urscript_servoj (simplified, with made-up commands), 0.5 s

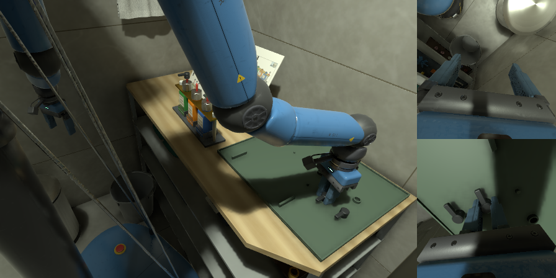R joints 30 17 58 0 -75 2, 460 -432 743, 0 0 -100, 53 85 0, 21. L joints 78 -3 71 0 -68 -60, 144 510 682, 0 0 -100, -30 95 0, 94. Torso joints 757. Base. Camera -111 -480 1290, 61 51 -61, 66 -75 2
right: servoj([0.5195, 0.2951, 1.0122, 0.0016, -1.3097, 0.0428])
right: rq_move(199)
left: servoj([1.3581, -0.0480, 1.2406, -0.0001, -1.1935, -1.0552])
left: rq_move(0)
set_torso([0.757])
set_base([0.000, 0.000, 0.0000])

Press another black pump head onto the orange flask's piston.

right: servoj([0.4759, 0.2254, 1.2438, 0.0011, -1.4712, 0.0867])
right: rq_move(229)
left: servoj([1.3588, -0.0464, 1.2379, 0.0002, -1.1929, -1.0560])
set_base([0.000, 0.000, -0.0001])
